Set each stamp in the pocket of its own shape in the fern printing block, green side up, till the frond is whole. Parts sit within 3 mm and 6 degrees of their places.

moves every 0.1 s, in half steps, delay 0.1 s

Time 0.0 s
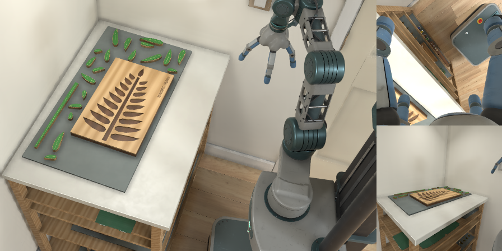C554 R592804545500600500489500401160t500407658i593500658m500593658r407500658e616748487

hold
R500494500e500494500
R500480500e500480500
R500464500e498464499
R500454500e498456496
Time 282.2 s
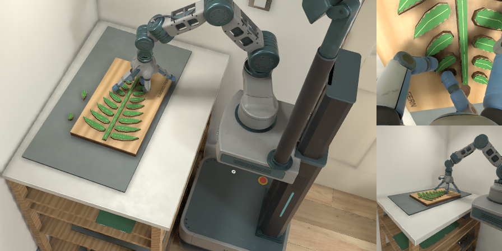C554 R481861558499600503471497596015t500484657i618500644m500518658r382500643e542755555

Rt500497501
R500498500
R500494500
R500486500
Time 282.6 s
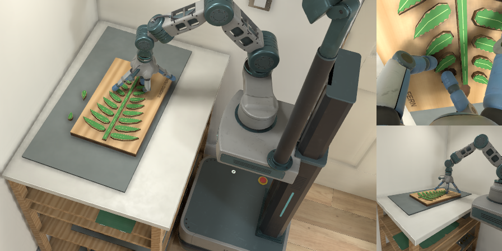C554 R481860558499600503471497596018t500481658i618500644m500518658r382500643e542755555

R500480500t500501500i501500499r499500499
R500484500i504500497r497500497
R500492500t500501499i505500496m500499499r496500496
Ri505500496r496500496
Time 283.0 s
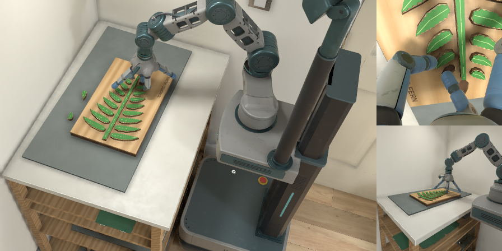C554 R481857558498600503471497596017t500482658i619500642m500518658r380500642e543754555

hold
Ri502500498
R484498492500492500500r499500499
R462494482500480500500i501500499
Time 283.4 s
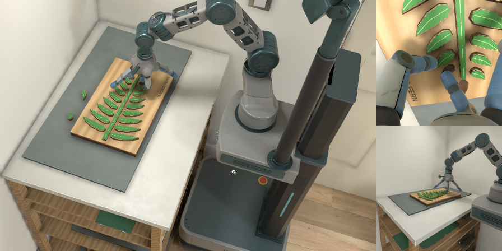C554 R481857558498600503471497596015t500482657i623500639m500517657r377500638e543754555

R435492465498464499500
R410492452499452497500
R397494447501446498500
R393496445500442500500e417544471
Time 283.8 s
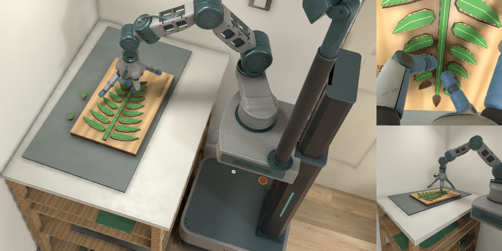C554 R466856550499600502445498583015t500482657i624500639m500517657r376500638e533757552

R393498445500442500500e415548467
R394498447500444500500e410550464
R391498444500444500500e410554460
R393498445500442500500
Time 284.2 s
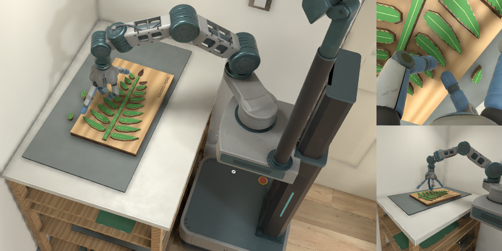C554 R443855538500600501415499553015t500482657i624500638m500517657r376500638e514767545

R397500447500444500500
R400504449499446502500
R418506458499456502500
R441506469499470502500
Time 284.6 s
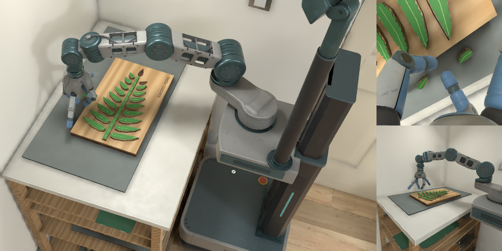C554 R421855527501600500401501515015t500482657i624500638m500517657r376500638e495779535

R468504483501484503500
R487502494
hold
R500500500500500500500
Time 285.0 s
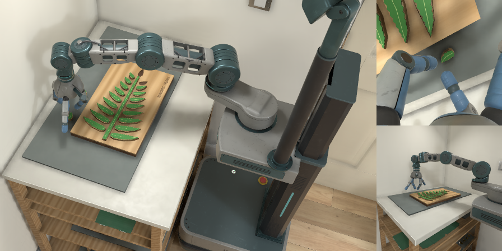C554 R416856524500600500400500505015t500482657i624500638m500517657r376500638e487786530

hold
R500500500
hold
R494512499
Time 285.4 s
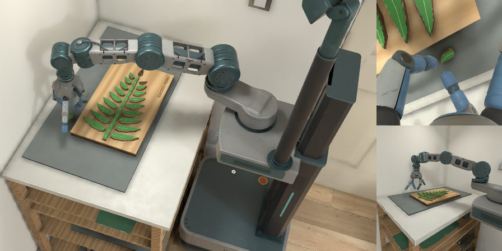C554 R416856524500600500400500504015t500482657i624500638m500517657r376500638e487786530

R487532494
R488544493
R495544497
R500532500
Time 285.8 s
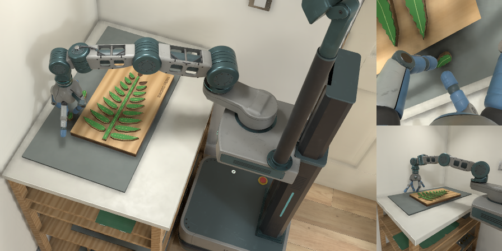C554 R414863523500600500400500504015t500482657i624500638m500517657r376500638e485789528

R500522500
R500512500
R500504500
hold
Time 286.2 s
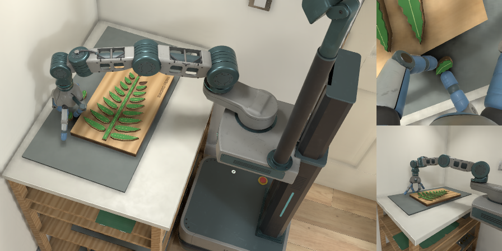C554 R414867523500600500400500505015t500482657i624500638m500517657r376500638e485791528

Rt500502500m500499500
Rt500505500m500496500
hold
Rt500505500m500496500
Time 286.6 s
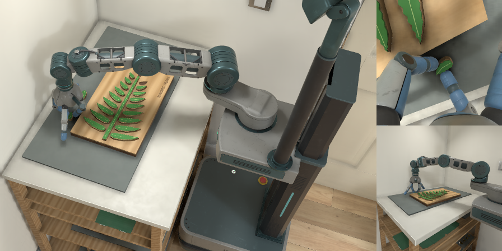C554 R414867523500600500400500505010t500486657i624500638m500515657r376500638e485791528

Rt500501499m500499499
Rt500503498i498500502m500496498r502500502
Rt500502499i497500503r503500503
R500494500t500503501i501500499m500497501r499500500
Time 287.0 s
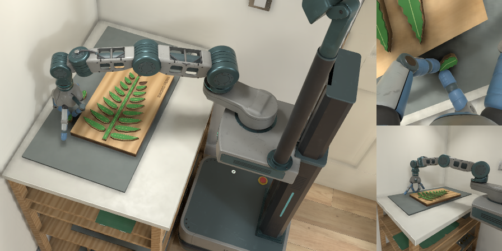C554 R414867523500600500400500505004t500489656i623500639m500512656r377500639e485791528

R500484500
R500470500t500503501m500498501
R502460501t500504500i501500499m500496500e503488502
R500456500t500502498i499500500m500496498r501500501
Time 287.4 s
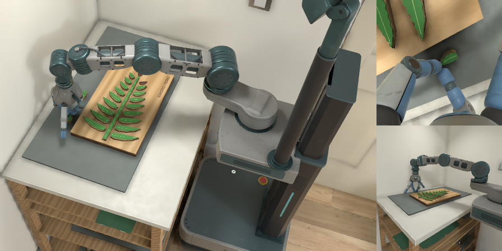C554 R414862523500600500400500505000t500492658i624500638m500509657r376500638e485790528

R500460500t500503498i497500502m500495498r503500503
R500472500i494500505r504500504
Ri496500503r504500503
Ri497500503r503500502
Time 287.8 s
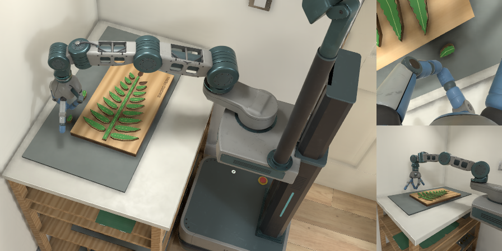C554 R414855523500600500400500505000t500492657i620500641m500508657r379500641e486787528

Ri497500503r503500502
Rr505500504
R512496500501498498500t500491504i499500501m500508503r503500502
R525490501501494494500t500456509i503500497m500543509r498500498
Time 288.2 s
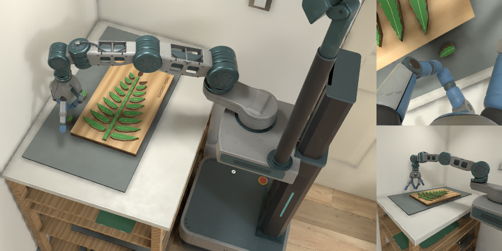C554 R414855523500600500400500504000t500492657i617500644m500508658r384500644e486787528

R546486502501488487500t500430504i507500494m500569505r492500494
R564488502502484480500t500434496m500568497r493500495
R572490501502482478500m500548491r495500496
R573490500500482477500t500481494
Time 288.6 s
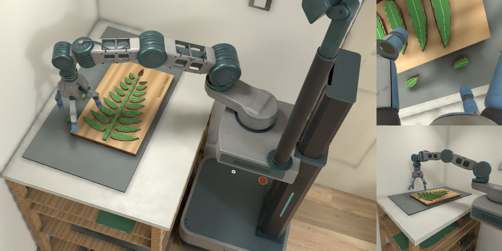C554 R425853523510599502401510495138t500419662i623500639m500576663r377500639e489782529

R560494501500486481500
R542498500501488487500e512478500
R525500501e505488496
R510502499500498496500e500494496
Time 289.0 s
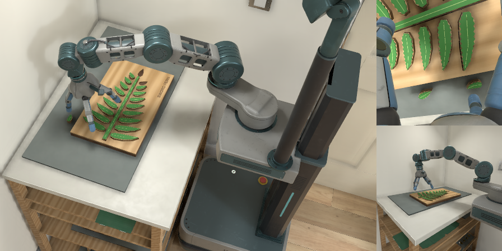C554 R436852523521598504403521485160t500408658i624500638m500592658r376500638e493777530

Re498502499
hold
hold
R503506511500484500500
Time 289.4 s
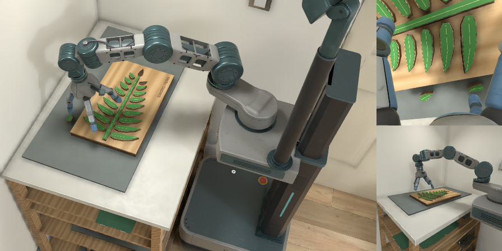C554 R437852523522597504404522485160t500408658i624500638m500592658r376500638e493777529

R504512524500468500500
R506514529500464500500
R506516525500468500500
R505526515500480500500
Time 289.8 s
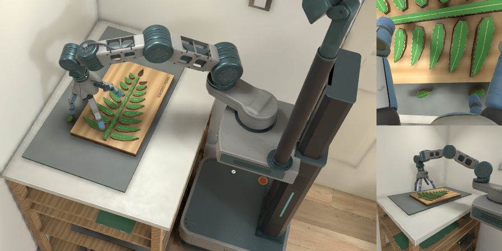C554 R437854528521597507409522466160t500408658i624500638m500592658r376500638e493775528

R501534505
R502534501
R498524499
R493512500
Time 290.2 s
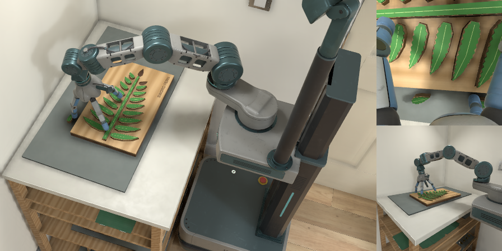C554 R438861529521597509411523460160t500408658i624500638m500592658r376500638e493776529

R487504499
R485502498
R485500498
R493496500
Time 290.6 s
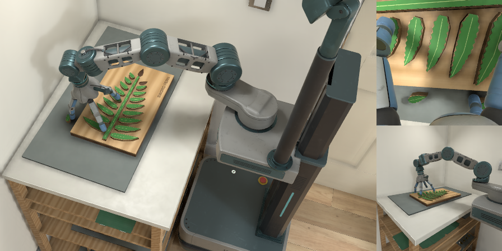C554 R435862529521597508411522460160t500408658i624500638m500592658r376500638e491779528

R500494500
R504484500
R502472501
R500460500
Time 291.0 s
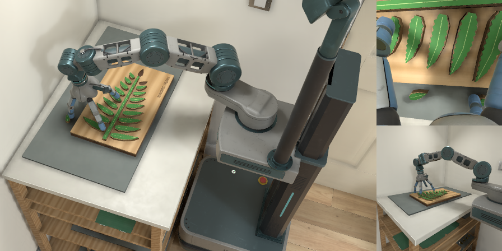C554 R435860529521597509411522461160t500408658i624500638m500592658r376500638e491778527

R498458499t500505500m500494500
R485472493500504504500t500511500m500488500
R468490488499508509500t500511500m500488500
R449502481496512514500t500510499m500489499e483538501
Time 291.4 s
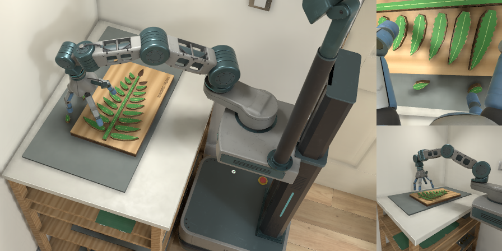C554 R433853528518598508410520462149t500416658i624500638m500584658r376500638e491775525

R434508474494514517500t500510500m500489500e484558507
R428510475494516522500t500511500m500489500e481572507
R430510476492514521500t500512500m500488500e479574511
R446510481493512515500t500511500m500489500e480556509
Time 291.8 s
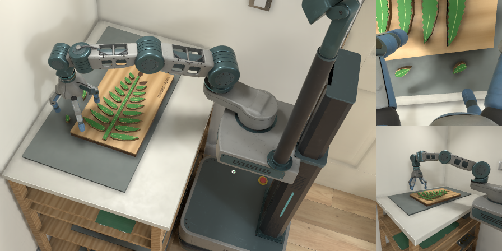C554 R419854523507600503404507471122t500430658i624500638m500571658r376500638e487785525

R462508489495508511500t500511500m500489500e488530509
R480504495t500511500m500488500e496510507
Rt500511500m500488500e501502505
R498502499499500502500t500512500m500488500
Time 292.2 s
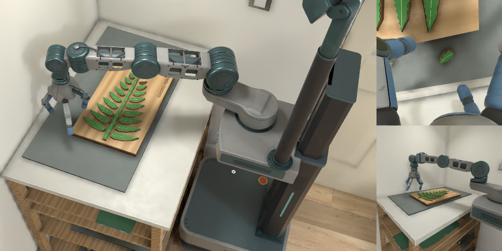C554 R412856521501600500403501476093t500444658i624500638m500557658r376500638e484792526

R500500500t500512500m500488500
Rt500512500m500488500
Rt500513500m500487500
Rt500513500m500487500
